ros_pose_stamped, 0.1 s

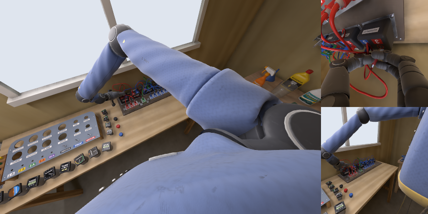R 858 49 107, 57 -48 -66, 42 87 -27, 0, tips 0 -12 160, 15 1 157, -15 14 162. Base. Head -24 57. Camera 124 -29 870, 50 -22 -84, -40 -92 0
pose: {position: {x: 0.8582, y: 0.0491, z: 0.1074}, orientation: {x: 0.148, y: 0.900, z: -0.210, w: 0.353}}
gripper: {position: 0.0000}
thumb: {thumb_x: 0.0000, thumb_y: -0.0121, thumb_z: 0.1599}
index: {index_x: 0.0152, index_y: 0.0014, index_z: 0.1572}
middle: {middle_x: -0.0152, middle_y: 0.0135, middle_z: 0.1620}
base: {forward: 0.0000, left: 0.0000, turn_left: 0.000}
head: {pan: -0.411, tilt: 0.988}

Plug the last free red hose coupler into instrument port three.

pose: {position: {x: 0.8533, y: 0.0522, z: 0.1060}, orientation: {x: 0.149, y: 0.900, z: -0.210, w: 0.352}}
thumb: {thumb_x: 0.0000, thumb_y: -0.0031, thumb_z: 0.1539}
index: {index_x: 0.0152, index_y: 0.0014, index_z: 0.1561}
middle: {middle_x: -0.0152, middle_y: 0.0015, middle_z: 0.1570}
base: {forward: -0.0001, left: 0.0000, turn_left: 0.000}
head: {pan: -0.409, tilt: 0.987}
